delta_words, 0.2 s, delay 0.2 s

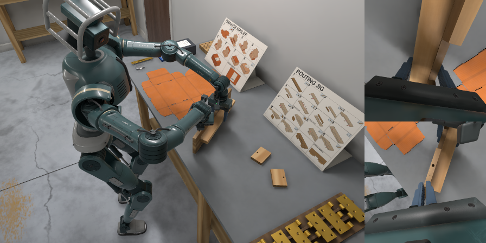R 57 914 908, 0 88 48, 100 0 0, 6. L 165 1002 1057, 0 100 0, -87 0 50, 58. Base. Camera 1064, -2 70 72, 100 2 0

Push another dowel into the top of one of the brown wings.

R right 1 down 10 away 3 tipaway 0 close 6 L left 1 down 2 tipaway 0 close 40 B500500500
